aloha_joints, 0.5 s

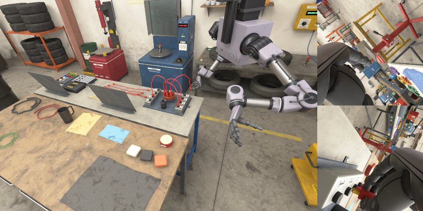R joints -53 28 89 -35 45 -48, 185 -318 126, 93 4 -37, -9 99 -14, 12, tips 14 32 124, 21 58 126, 5 59 125, -12 43 55, -28 40 51. L joints -27 62 131 -18 -101 0, 318 585 446, -25 95 -18, -93 -19 30, 96, tips 15 12 123, 26 -105 124, 5 -106 125, -16 -106 122, -40 -102 103. Torso joints 693. Base. Camera 780 965 1019, -15 -78 -61, -96 25 -8
[-0.470, 1.080, 2.284, -0.312, -1.760, -0.005, 1.00, 0.015, 0.012, 0.123, 0.026, -0.105, 0.124, 0.005, -0.106, 0.125, -0.016, -0.106, 0.122, -0.040, -0.102, 0.103, -0.928, 0.481, 1.561, -0.610, 0.785, -0.839, 0.12, 0.014, 0.032, 0.124, 0.021, 0.058, 0.126, 0.005, 0.059, 0.125, -0.012, 0.043, 0.055, -0.028, 0.040, 0.051, 0.693, 0.000, 0.000, 0.000]

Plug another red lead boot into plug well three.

[-0.467, 1.080, 2.283, -0.311, -1.760, -0.007, 1.00, 0.015, 0.012, 0.123, 0.026, -0.105, 0.124, 0.005, -0.106, 0.125, -0.016, -0.106, 0.122, -0.040, -0.102, 0.103, -0.865, 0.120, 1.641, -0.570, 0.623, -0.930, 0.00, 0.018, 0.064, 0.110, 0.019, 0.039, 0.118, 0.005, 0.046, 0.119, -0.012, 0.042, 0.056, -0.027, 0.040, 0.051, 0.693, 0.000, 0.000, 0.000]
